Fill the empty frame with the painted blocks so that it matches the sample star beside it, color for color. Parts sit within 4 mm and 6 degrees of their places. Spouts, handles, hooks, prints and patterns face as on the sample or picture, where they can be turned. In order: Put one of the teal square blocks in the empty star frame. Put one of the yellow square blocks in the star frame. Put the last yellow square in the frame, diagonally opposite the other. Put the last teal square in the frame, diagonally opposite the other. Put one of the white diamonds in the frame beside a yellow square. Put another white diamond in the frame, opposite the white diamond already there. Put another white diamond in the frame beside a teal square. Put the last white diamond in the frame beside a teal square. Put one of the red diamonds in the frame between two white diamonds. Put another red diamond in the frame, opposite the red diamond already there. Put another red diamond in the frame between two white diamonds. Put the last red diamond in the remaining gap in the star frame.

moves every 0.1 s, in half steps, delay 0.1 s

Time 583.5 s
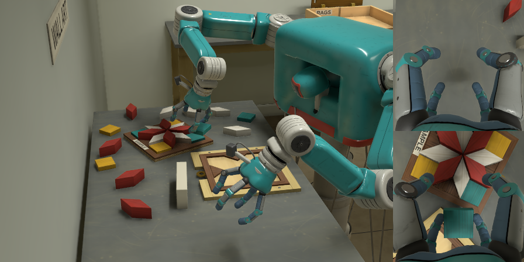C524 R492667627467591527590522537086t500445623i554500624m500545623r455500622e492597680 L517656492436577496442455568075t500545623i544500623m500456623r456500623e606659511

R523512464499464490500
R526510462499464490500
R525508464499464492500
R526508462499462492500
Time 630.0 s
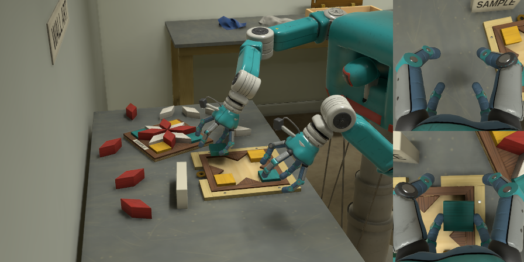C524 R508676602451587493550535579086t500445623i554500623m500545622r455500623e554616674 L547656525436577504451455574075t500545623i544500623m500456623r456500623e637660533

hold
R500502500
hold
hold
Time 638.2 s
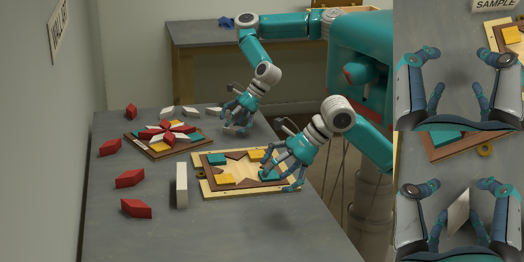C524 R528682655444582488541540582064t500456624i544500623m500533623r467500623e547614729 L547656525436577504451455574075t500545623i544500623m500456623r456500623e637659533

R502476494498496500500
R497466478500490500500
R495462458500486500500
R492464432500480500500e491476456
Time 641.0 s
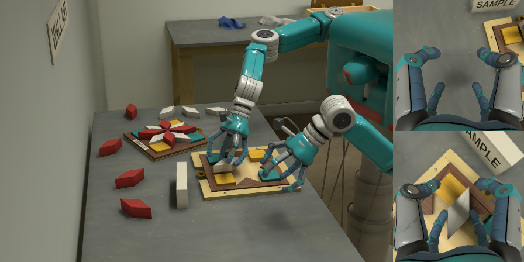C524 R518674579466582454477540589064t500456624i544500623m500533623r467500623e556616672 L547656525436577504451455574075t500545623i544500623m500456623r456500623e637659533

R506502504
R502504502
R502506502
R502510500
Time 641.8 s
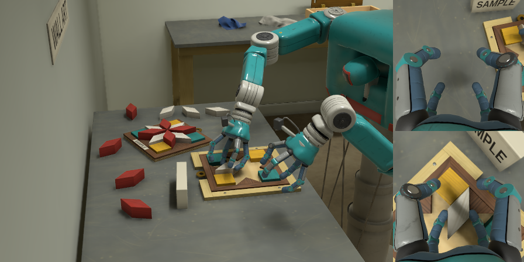C524 R519679579466582454477540589064t500456624i544500623m500533623r467500623e556618672 L547656525436577504451455574075t500545623i544500623m500456623r456500623e637659533

R498502498
R500500498
R500498500
hold
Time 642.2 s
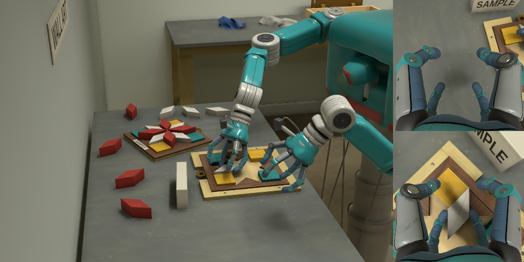C524 R518680579466582454477540589064t500456624i544500623m500533623r467500623e557619671 L547656525436577504451455574075t500545623i544500623m500456623r456500623e637659533

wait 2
R500496500m500501500r501500500
Rm500500501r501500500
Rt500499500i501500500m500501500r499500500
Rt500497500i503500500m500501500r498500500
R500496500t500496500i504500500m500502499r497500500
Rt500495500i505500500m500504500r496500500
R502492500t500498500i503500500m500512500r488500500
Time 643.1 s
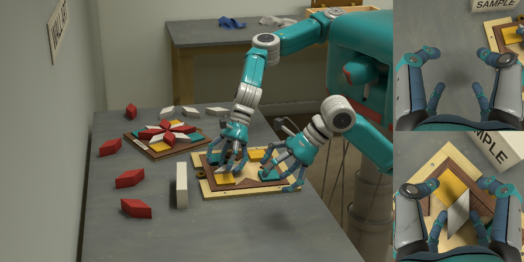C524 R518680579466582454477540589070t500453624i547500623m500536623r464500623e557619670 L547656525436577504451455574075t500545623i544500623m500456623r456500623e637659533

R502490500t500501500i499500500
R502490500r492500500
R502492502
R502492502m500501500
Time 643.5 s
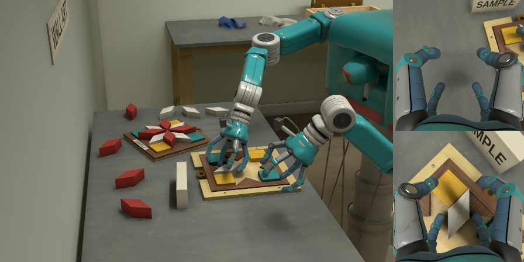C524 R518678578466582454477540589081t500452624i548500623m500546623r453500624e557618671 L547656525436577504451455574075t500545623i544500623m500456623r456500623e637659533

hold
hold
R502498500
R502496500i500500501m500501500
R502486500i500500501
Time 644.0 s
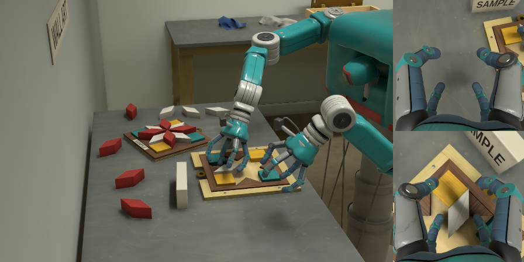C524 R518678578466582454477540589081t500453624i547500623m500547623r453500624e557618671 L547656525436577504451455574075t500545623i544500623m500456623r456500623e637659533

R500472506i501500500
R499464528500506500500
R500464554500512500500
R499472582500518500500
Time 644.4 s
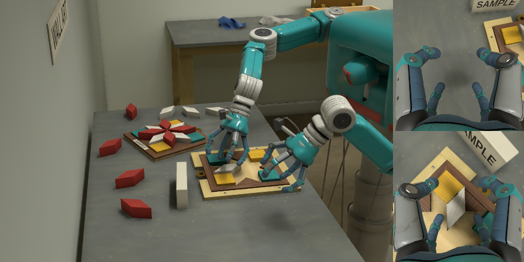C524 R517672584464582456481540590082t500453624i548500623m500548623r453500624e553613677 L547656525436577504451455574075t500545623i544500623m500456623r456500623e637659533

R497480600500520500500
R496488610500520500500
R498492610500520500500
R498494610500522500500
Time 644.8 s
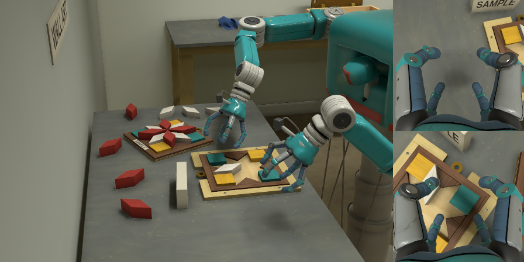C524 R516669607458582462495540591082t500453624i548500623m500548623r453500624e546608698 L546656525436577504451455574075t500545623i544500623m500456623r456500623e637659533

R498496610502522500500
R498496610502520500500
R498496608500520500500e503488588
R498498610500522500500e507486588 Le498502500
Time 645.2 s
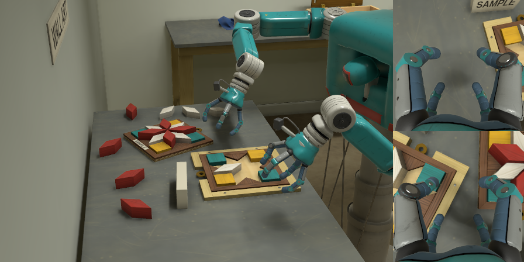C524 R515669631452582469509540591082t500453624i548500623m500548623r453500624e545606718 L546656525436577505451455574075t500545623i544500623m500456623r456500623e637659533

R498498610500522500500e513488586
R498500610502520498500e517490583
R496494608500520500500e523486583
R500500610500522500500e529490581
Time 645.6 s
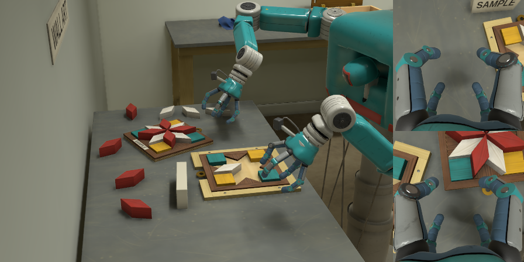C524 R514669655448582477524540589082t500453624i548500623m500548623r453500624e549604737 L547657525436577504451455574075t500545623i544500623m500456623r456500623e637660533

R498496608500522500500e535486583
R498502608500520500500e539486577
R498504608500520500500
R498504604500520500500
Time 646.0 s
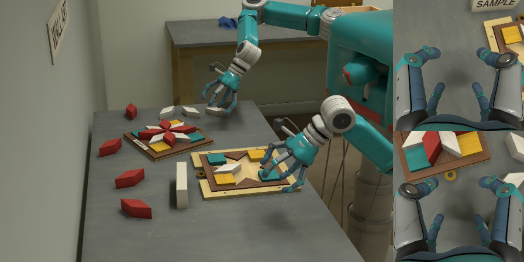C524 R513669679445582485537540584082t500453624i548500623m500548623r453500624e557600754 L546656525436577504451455574075t500545623i544500623m500456623r456500623e637659533

R499510598500520500500
R499514582500516500500
R498518562500514500500
R499518540500510500500
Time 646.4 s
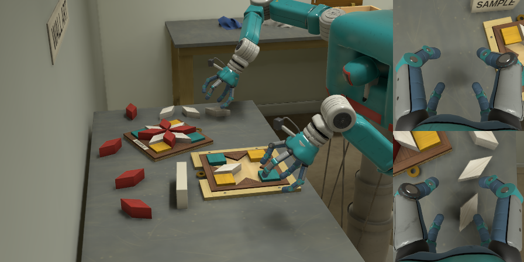C524 R513673697443582492548540578082t500453624i548500623m500548623r453500624e565600764 L547656526436577504451455574075t500545623i544500623m500456623r456500623e637660533

R501518520500506500500
R500510508
hold
hold
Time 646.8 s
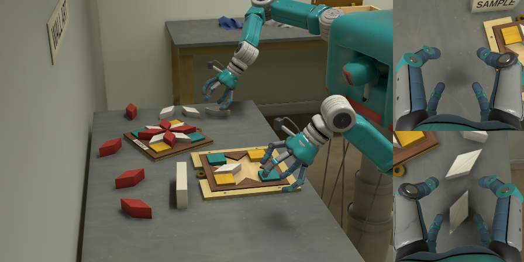C524 R513676700443582494550540577082t500453624i548500623m500548623r453500624e566601765 L547656525436577504451455574075t500545623i544500623m500456623r456500623e637660533

hold
R502506500t500503500i495500500m500495500r504500500
R502514502t500513498i480500497m500480497r519500497
R502520502t500505499i493500499m500493499r507500499
R504522500502502502500t500498500i503500500m500503500r497500500
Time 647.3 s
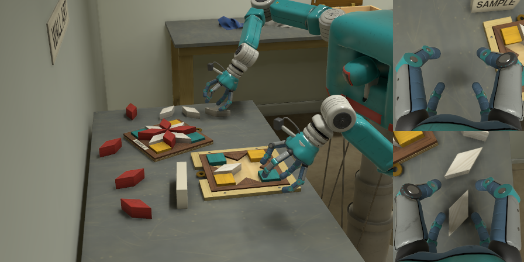C524 R513679700443582494550540577061t500461623i536500622m500536622r464500622e565602765 L547656525436577504451455574075t500545623i544500623m500456623r456500623e637660533

R502516500
R500508500500500500500i506500501
R502502500m500503500
hold
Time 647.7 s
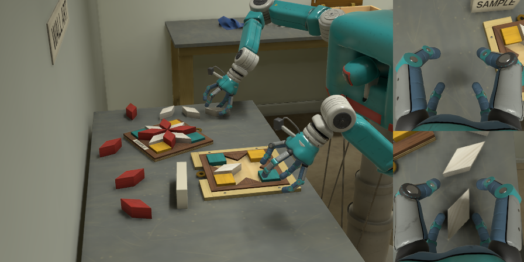C524 R513681700443582495550540577075t500455623i544500623m500544623r456500623e565604764 L547656525436577504451455574075t500545623i544500623m500456623r456500623e637660533

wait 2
Rm500488500r511500500
hold
Rm500490500
hold
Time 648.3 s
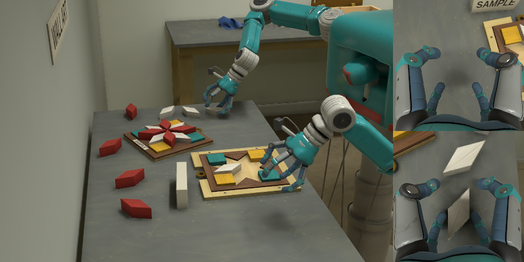C524 R513682700443582494550540577067t500455623i545500623m500536623r464500623e565604764 L547656525436577504451455574075t500545623i544500623m500456623r456500623e637660533

Rr503500500
Rm500497500r505500500
Rm500496500r506500500
Rm500494499r507500499
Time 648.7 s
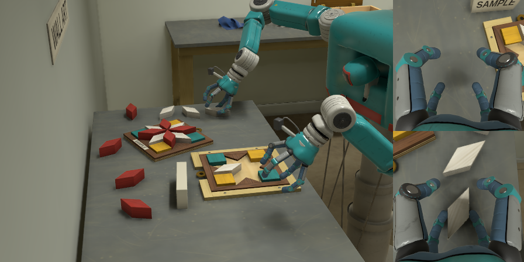C524 R513682700443582494550540577066t500455623i545500623m500534624r466500624e565604764 L547656525436577504451455574075t500545623i544500623m500456623r456500623e637660533

Rm500493499r507500498
Rm500492498
Rm500492497r506500497
hold
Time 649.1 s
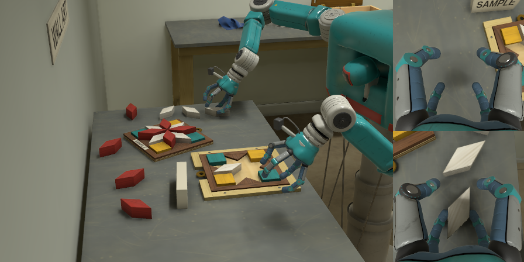C524 R513682700443582494550540577066t500455623i545500623m500534624r467500623e565604764 L547656525436577504451455574075t500545623i544500623m500456623r456500623e637660533

hold
R502486498500498500500e500490498
R504474492500496500500e500480498
R509464472500490500500
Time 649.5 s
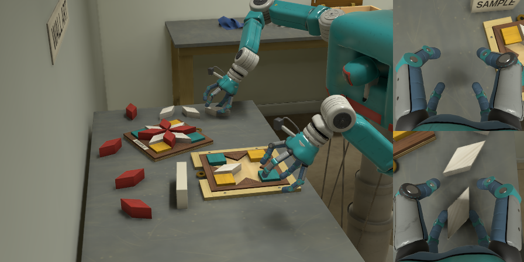C524 R513680700443582494549540577064t500455623i545500623m500533622r467500622e565602764 L547656526436577504451455574075t500545623i544500623m500456623r456500623e637660533

R516462449500486500500
R521468425500482500500
R525476405500478500500
R526482397500476500500
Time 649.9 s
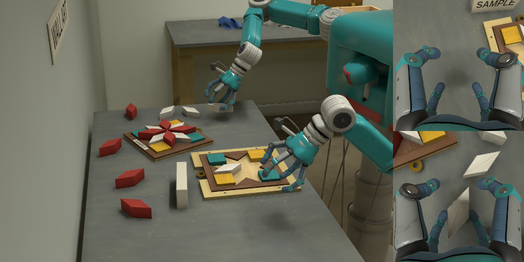C524 R517673687444582487540540583064t500455623i545500623m500533622r467500622e559602758 L547656526436577504451455574075t500545623i544500623m500456623r456500623e637660533

R528486397500476500500e458510431
R528490395500476502500e457510425
R528492395500476502500e461510419
R528496397500476500500
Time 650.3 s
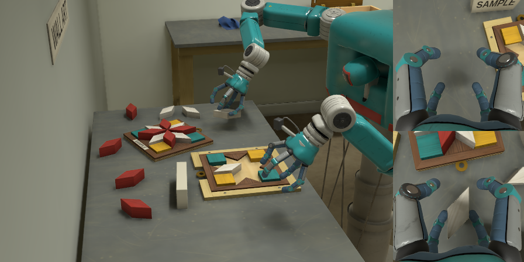C524 R523671663447582478524540588064t500455623i545500623m500533622r467500622e550604742 L547656525436577504451455574075t500545623i544500623m500456623r456500623e637660533

R528496397500478500500
R530494395500478500500
R530494395500476500500
R530496395500476500500e487506416
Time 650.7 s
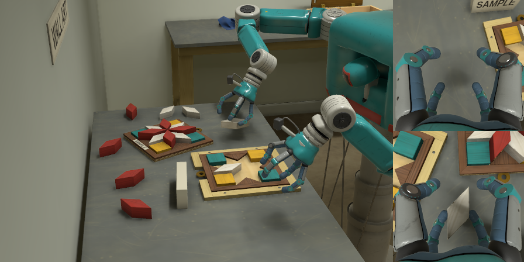C524 R529671640452582469509539592064t500455623i545500623m500533622r467500622e545607724 L547656525436577504451455574075t500545623i544500623m500456623r456500623e637660533

R530496395500476500500e493502410
R530496395500476500500e499506410
R528498397500476500500e503510418
R529500401498478500500e509508416
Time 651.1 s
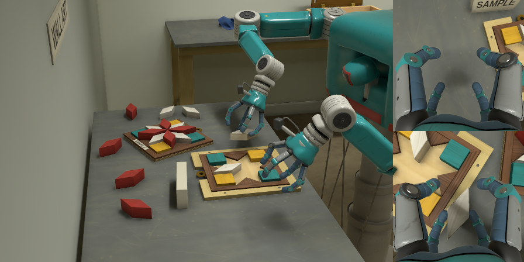C524 R535671617458582462492539592064t500455623i545500623m500533622r467500622e545609704 L547656525436577504451455574075t500545623i544500623m500456623r456500623e637659533

R527502409498478500500
R523502421500482502500
R520506437500486500500
R515508457498490500500
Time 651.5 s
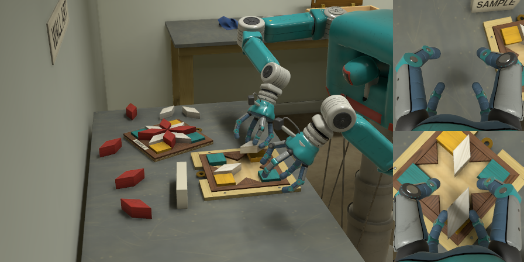C524 R540672598464582456479539590064t500455623i545500623m500533622r467500622e548610690 L547656525436577504451455574075t500545623i544500623m500456623r456500623e637659533

R507508478498492500500
R504506492
hold
hold
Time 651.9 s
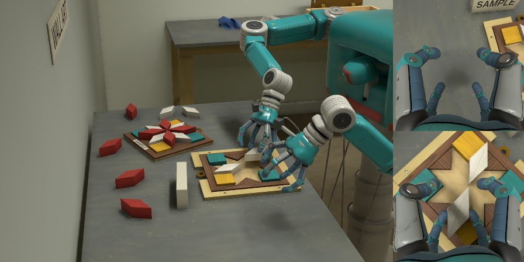C524 R542674593466582454475540588064t500455623i545500623m500533622r467500622e548612687 L546656525436577504451455574075t500545623i544500623m500456623r456500623e637659533

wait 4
R502496502
hold
hold
hold
R494498498500504500500
